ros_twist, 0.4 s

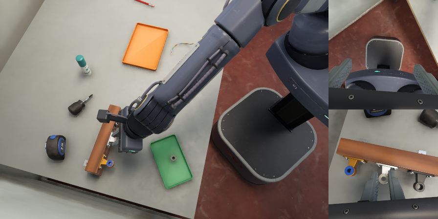R 721 -277 79, 41 -29 -86, -58 -82 0, 17. L 375 44 390, 0 0 -100, 0 -100 0, 110. Camera 731 -62 743, -24 -29 -93, -79 61 2

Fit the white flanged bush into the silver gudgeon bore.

right_twist: {linear: {x: 0.000, y: 0.002, z: -0.009}, angular: {x: 0.00, y: 0.00, z: 0.00}}
right_gripper: {position: 0.032}
left_twist: {linear: {x: 0.000, y: 0.000, z: 0.000}, angular: {x: 0.00, y: 0.00, z: 0.00}}
left_gripper: {position: 0.110}
